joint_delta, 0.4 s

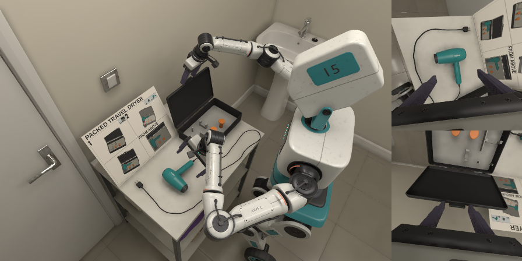R joints 112 12 -96 47 90 -90 47, 675 -157 274, 36 -9 -93, 24 97 0, 72. L joints 88 52 -79 120 73 -90 -43, 486 209 130, 40 1 -92, 87 -33 37, 128. Torso joints 315. Base. Camera 220 748 1106, 26 -57 -78, -90 -43 2

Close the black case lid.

R500500500501500500500475 B500500500
